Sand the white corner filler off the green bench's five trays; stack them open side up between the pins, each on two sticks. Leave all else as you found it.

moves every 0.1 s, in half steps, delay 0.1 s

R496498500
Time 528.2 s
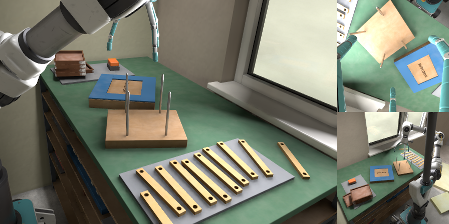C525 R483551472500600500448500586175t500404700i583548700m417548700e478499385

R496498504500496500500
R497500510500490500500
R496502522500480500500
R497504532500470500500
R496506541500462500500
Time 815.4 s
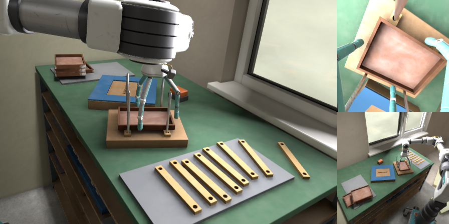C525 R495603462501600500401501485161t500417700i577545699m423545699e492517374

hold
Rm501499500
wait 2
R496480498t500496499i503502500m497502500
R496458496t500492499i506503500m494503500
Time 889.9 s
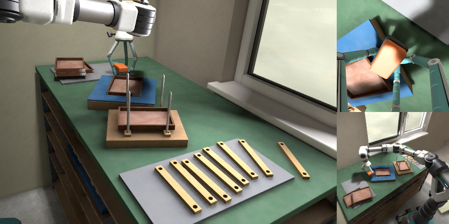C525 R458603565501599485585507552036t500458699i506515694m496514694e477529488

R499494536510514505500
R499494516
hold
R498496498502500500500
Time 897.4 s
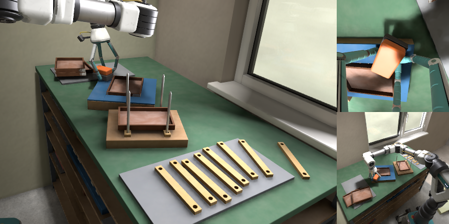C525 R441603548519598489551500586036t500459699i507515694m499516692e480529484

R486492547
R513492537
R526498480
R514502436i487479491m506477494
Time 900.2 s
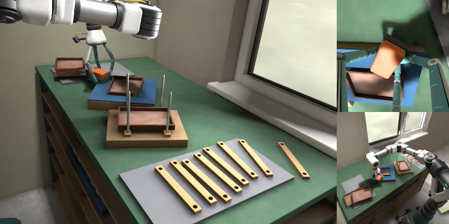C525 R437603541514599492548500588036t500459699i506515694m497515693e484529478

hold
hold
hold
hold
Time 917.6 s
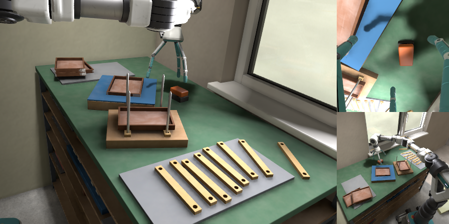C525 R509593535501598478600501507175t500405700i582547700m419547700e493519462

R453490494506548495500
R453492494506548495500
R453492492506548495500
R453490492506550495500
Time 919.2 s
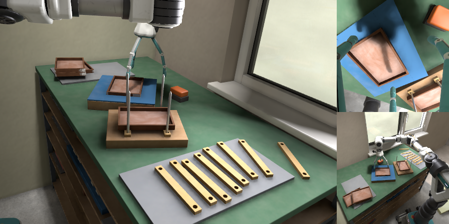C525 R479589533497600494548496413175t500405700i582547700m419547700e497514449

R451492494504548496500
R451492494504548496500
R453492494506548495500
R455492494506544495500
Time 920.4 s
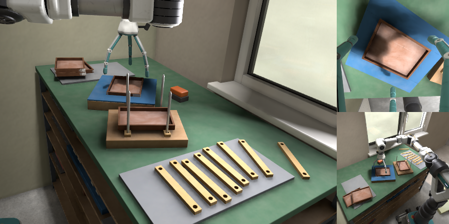C525 R466587532500600500501500400175t500405700i582547700m419547700e497514449

R498516496504500500500
R496536496
R495560494506502499500
R496570496
R496564498504500500500
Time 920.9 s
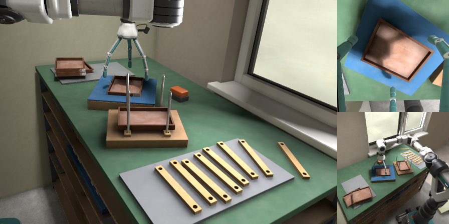C525 R465592532500600501501501400175t500405700i582547700m419547700e497514448

R498550498
R498528498
hold
hold
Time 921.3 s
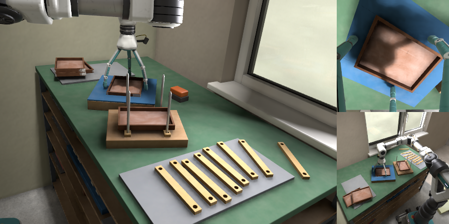C525 R465602532500600503501503400175t500405700i582547700m419547700e497515448

R498498498
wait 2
Rt500505500i496498500m504497500
Rt500510500i491495500m509495500
Rt500511499i491495499m509495499
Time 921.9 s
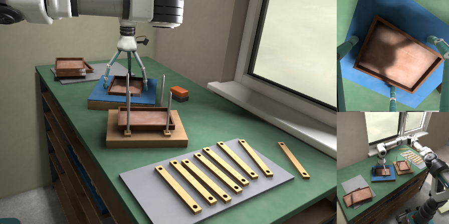C525 R465603532500600503501503400169t500409700i579545700m422545700e497515448

Rt500511499i491495499m509495499
Rt500511500i491495500m509494500
Rt500513500i500501500m499500500
Rt500504501i493497502m507497502
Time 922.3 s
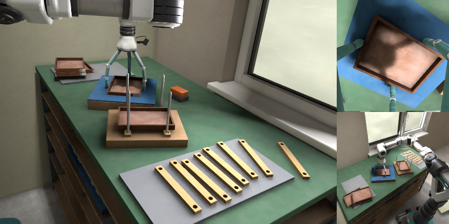C525 R465603533500600503501503400148t500421699i571540699m429540699e497515448

Rt500508502i485492503m516493503
Rt500513503i477487503m524488503
Rt500515502m523490503
Ri478490503
Ri478492502
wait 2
R498478496
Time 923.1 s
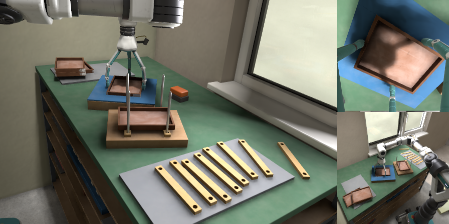C525 R465602533500600503501503400145t500423700i570538700m430539700e497515448

R498460496500498500500i477492502m523492502
R497456494500486500500
R497464492500472500500
R497480494500460500500
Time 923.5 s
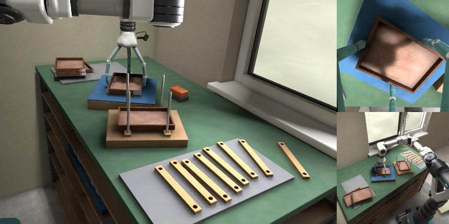C525 R465598532500600503505503400143t500427700i570539700m430539700e497514448

R499490494500454500500t500509501i477493502m523492502
R499494494500450500500
R499496492500450500500m524493502
R497496492500450500500
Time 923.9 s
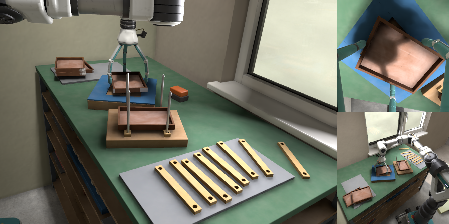C525 R465596532499600503530503405143t500427700i569540700m430540699e497513447

R497496492500452500500
R497496494500452498500i476493503m524493503
R497496494500452498500
R497496494500450498500
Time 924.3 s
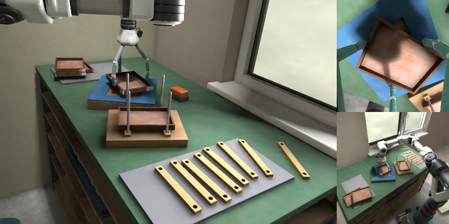C525 R465596531499600503555503417143t500427700i570540700m430541699e497513446

R497496492500450500500
R499496492498450500500t500507501i476493503
R499496492498450500500
R499496494500452500500t500506501i475494503m525493503
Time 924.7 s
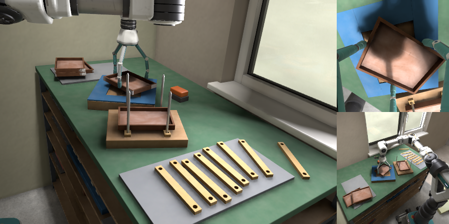C525 R465596530498600502577502436143t500428700i570541700m430541700e498512446

R497496492500452500500i475494502
R497496492500452498500
R497496492500450498500m525493502
R497496494500450498500t500505500
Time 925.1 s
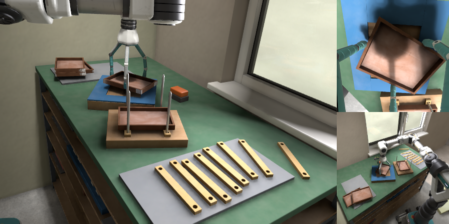C525 R465596529498600501592502460143t500428700i569541700m430541700e498512445

R497496494500450500500m526494502
R499496492500452500500
R499496492500452500500
R497496492500452500500
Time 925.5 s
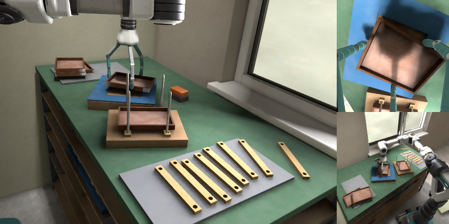C525 R465596528498600500599502487143t500428700i570541700m430542699e498512445

R497496494500450500500
R497496494500450498500
R497496494500450498500
R497496492500450498500
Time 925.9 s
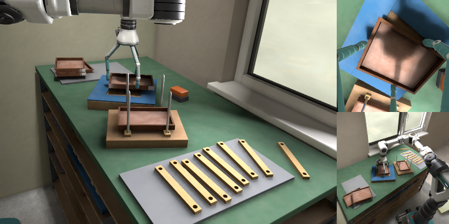C525 R465596527499600500599501516143t500428700i570541700m430542699e498512445

R497496492500452500500
R499496492500452500500
R499496492500452500500
R497496492502450500500
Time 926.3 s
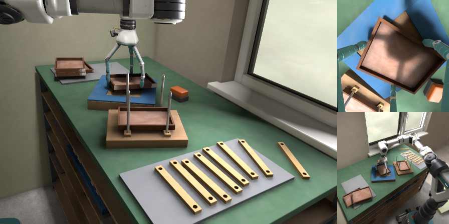C525 R465596527499600500590501543143t500428700i570541700m430542699e498511444

R497496492502450500500
R497496492502450500500
R497496492500452498500
R497496494500452498500
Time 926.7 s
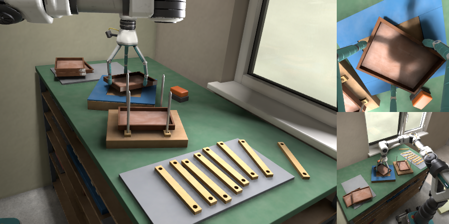C525 R465596526499600500575501567143t500428700i570541700m430542699e498511443

R497496494500452500500
R497496492500450500500m525493503
R499496492500450500500t500504501
R497496492502450500500e503508494
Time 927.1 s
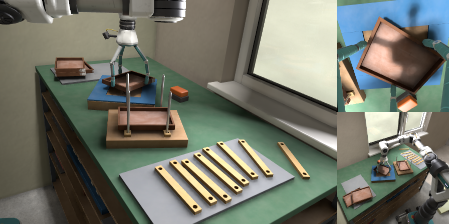C525 R465596525499600500553501585143t500428700i570541700m430542699e498510443

R497496494502452500500e503510492
R497496494502452500500
R499496492500452498500
R497496492500452498500
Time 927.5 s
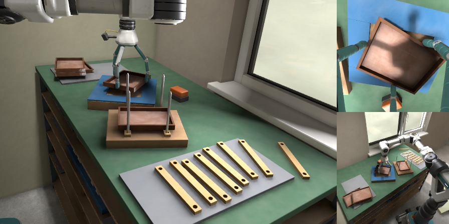C525 R465596524499600500528500596143t500428700i570541700m430542699e498511442

R497496492500456498500
R497496494500464500500
R497496494500474500500
hold
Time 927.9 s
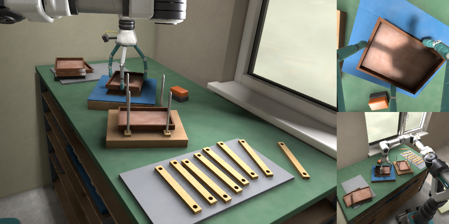C525 R465596523500600500504500600143t500428700i570541700m430542699e498511441

hold
R498496498500498500500
hold
hold
hold
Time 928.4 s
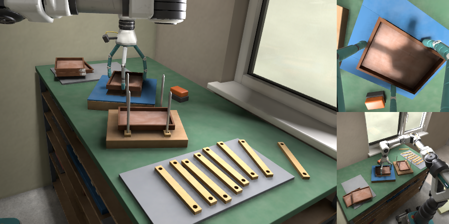C525 R465596523500600500499500600143t500428700i570541700m430542699e498511441

R498506500506500495500
R496516502509500491500
R496524502509500491500
R496526502
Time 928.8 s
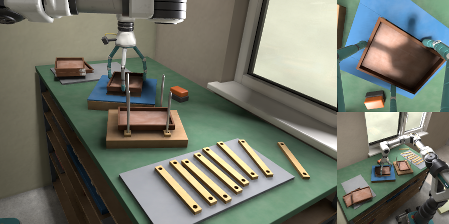C525 R465598524503600503499498600143t500428700i570541700m430542699e498511441

R496520498504500498500
R496514496
R493504493
R491500491i474493502
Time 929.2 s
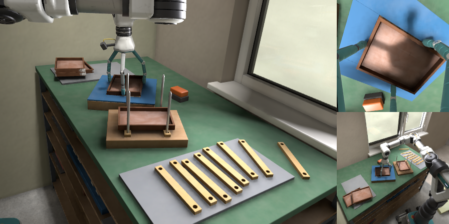C525 R465601524504600504499496600143t500428700i570541700m430542699e498511441

R491498491
R493498491
hold
R497498494500500502500
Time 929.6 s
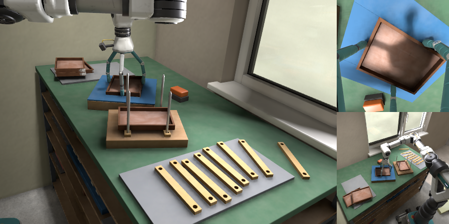C525 R464602523504600505499495600143t500428701i569542700m430542699e498511441

R500500496
hold
R500500496500500502500
R502500498500500504500i475492503
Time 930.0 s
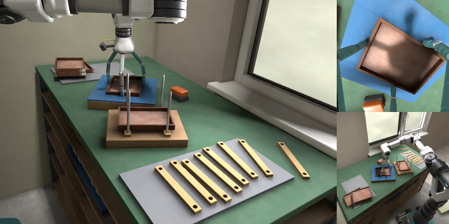C525 R464602523503600505499495600143t500429701i569542699m430542699e498511440

R502502498
hold
R502500498500500502500
hold
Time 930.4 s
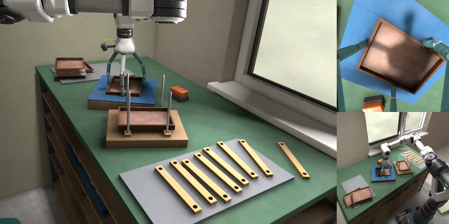C525 R464602523501600505499495600143t500429701i569542700m430542700e498510440

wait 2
R498498496
Rt500503500
Rt500502500i487496502m513496502
Rt500499500i500499500m500499500
Ri501500500m499501500
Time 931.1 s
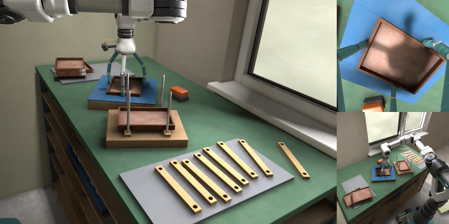C525 R465603523501600504499496600145t500428700i570542699m428543699e498510440

R498498498t500498500i501501500m499501500
Rt500497500i501501500m499501500
Rt500496500i502502500m498501500
Rt500485499i507503500m493504500
Rt500480499i508503500m492504500
Rt500481498i504501500m496501500
Rm501498500
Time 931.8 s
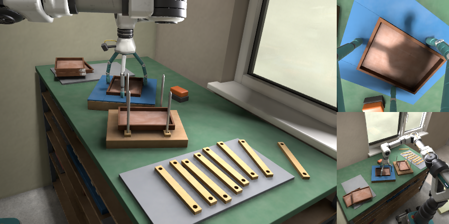C525 R465603523501600504499496600168t500412700i578546699m420547699e498510440

Rt500496499
Rt500504500
Rt500506501
Rt500506501
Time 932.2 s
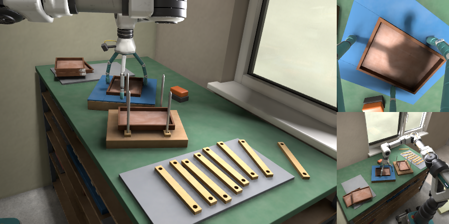C525 R465603523501600505499495600171t500405699i579546699m422545699e498510440

hold
hold
R498480498t500506500i495496500m506497500
R500464498t500511500i490494500m510494500
R516444503500508500500t500512500i489493500m511494500
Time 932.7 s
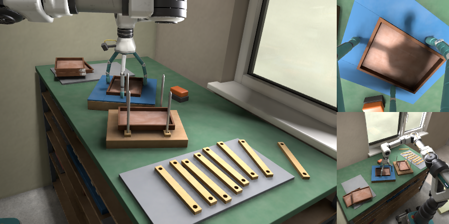C525 R465602523501600504499496600160t500413699i575543699m426543699e498510440

R537440509500516500500t500512500i489494500m511494500
R566452516498528500500t500512500i489494500m511494500
R586474518498536500500t500512500i489494500m511493500
R598488523498542500500t500512500i489494500m511493500
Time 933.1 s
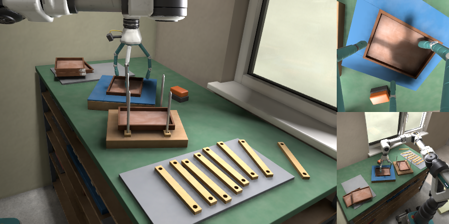C525 R472593525501600504509496599126t500430699i560535699m440535699e498509438

R604496523498546500500t500512500i489494500m511493500
R605496525498546500500t500512500i491494500m505497500
R605498525498546500500t500505500i494496500m506496500
R605498525500546500500i499499500m502499500
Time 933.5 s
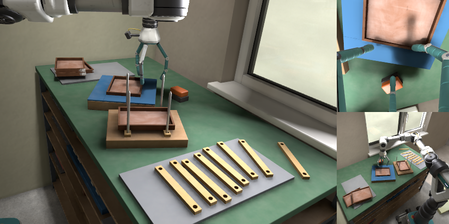C525 R489593529501600502534498594097t500446699i547527699m451528699e498509439

R605502525500546500500t500503500i496498500m504498500
R604504523500546500500t500510500i490494500m509495500
R602506523498544500500t500502500i497498500m503498500
R594508524498542500500i503502500m498501500
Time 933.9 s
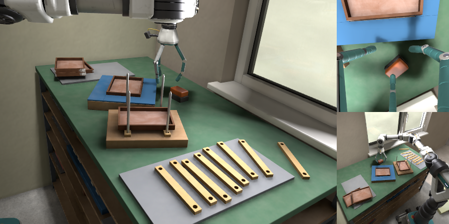C525 R507594533500600501558499582081t500452699i540523699m459524699e498511443

R586510520500538500500
R568510514500530500500
R549508510500522498500t500499500
R528504503500514498500
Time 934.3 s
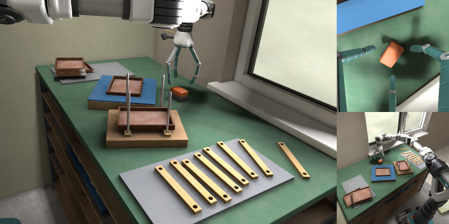C525 R521596537499600500573501568091t500448699i545526699m455526699e497515449

hold
hold
hold
hold
R498510498
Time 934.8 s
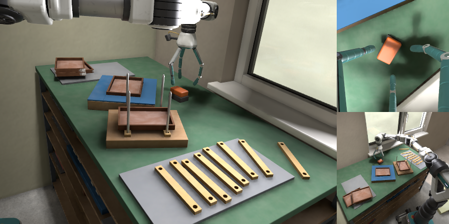C525 R523596537500600500576500565091t500448699i545526699m455526699e496516451

R498526498
R498548498
R498564496
R498568496
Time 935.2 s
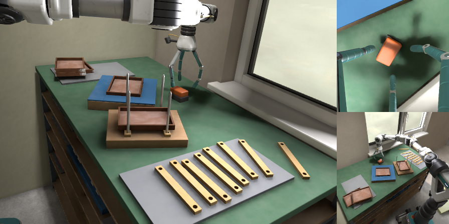C525 R523600537500600500576500565091t500448699i545526699m455526699e496517452

R496560496
R496548498
R498534498
R498520498
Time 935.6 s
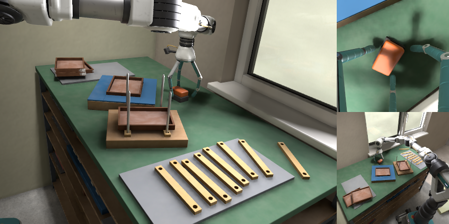C525 R523611537500600500576500565091t500448699i545526699m455526699e496519453

hold
hold
hold
hold
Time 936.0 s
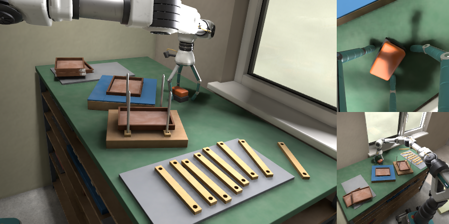C525 R523614537500600500576500565091t500448699i545526699m455526699e496520454

Rt500506500i495497500m505497500
Rt500511500i490494500m510494500
Rt500512500i490494500m511494500
Rt500512500i490494500m510494500
Rt500499500i490494500m510494500
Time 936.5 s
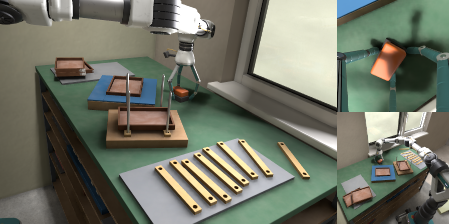C525 R523614537500600500576500565069t500459700i535520699m465520699e496520454

Ri501500500m510494500
Rt500509499i495496499m505496499
Rt500526495i480488494m514490495
Rt500536491i466480488m525482490
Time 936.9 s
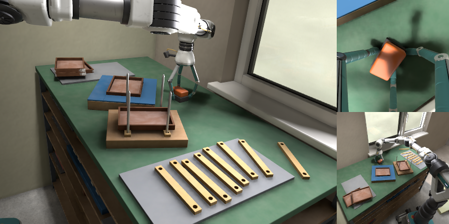C525 R523614537500600500576500565059t500459700i530519699m473518699e496520454

Rt500535490i470476488m528476488
Rt500535490i484475492m521475490
Rt500533491i495473495m511474493
Ri498473495m507474493
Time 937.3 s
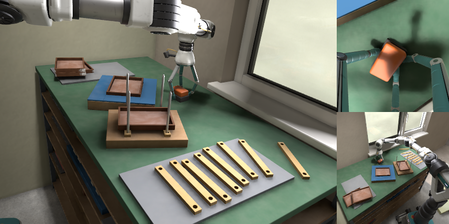C525 R523614537500600500576500565041t500461699i511518695m487517696e496520454

Ri498473495m505474494
Ri498474495m503474494
Ri482482491m518481491
R498492498
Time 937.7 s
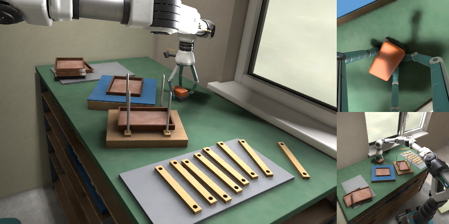C525 R523614537500600500576500565041t500459699i512515695m487515696e496520454

R498476496
R498452498i489479493m513479492
R496422498500504500500i492478494m510478493
R494402499500512500500
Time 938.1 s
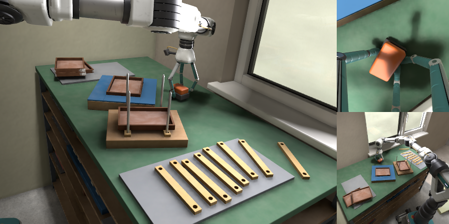C525 R523610537500600500576500565038t500460699i507517694m493517694e496519453

R490414499498526500500
R486438499498538500500i492477494m509477493
R484464499498546502500
R482476502498548502500i493476494m509476493
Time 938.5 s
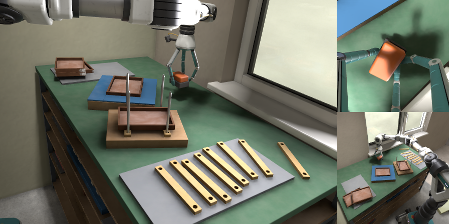C525 R522598538500600499585500553038t500460699i507516694m493516694e496516452

R484478499496550502500
R484480499496550502500
R484480501496550502500i488481492m512481492
R482482502498550500500
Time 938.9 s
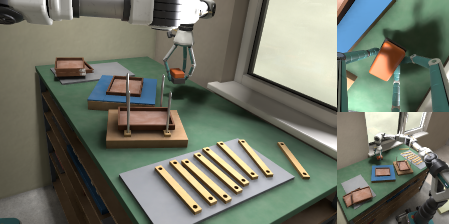C525 R520595538498600498596502527037t500460699i507516694m493516694e496516452

R480484502498550500500
R480488500498548502500
R480490500498548504500
R478494500500550504500
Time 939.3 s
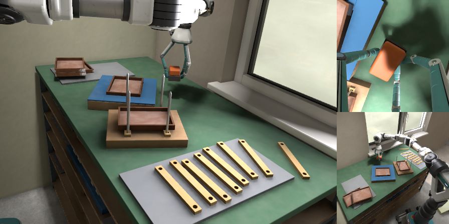C525 R517593538497600497600503499038t500460699i506517694m493517694e496516453

R478494502500550502500
R478496502500550502500
R476496502498550504500
R476496500498550504500
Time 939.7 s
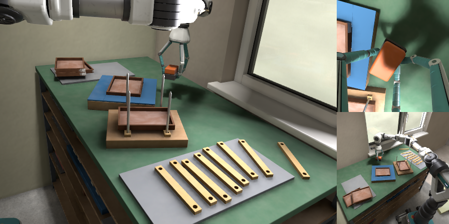C525 R513593539494600498595505470038t500460699i506517694m493517694e496516453

R476496500498550504500
R476496500500550502500
R476496500500548504500
R478496500500548504500
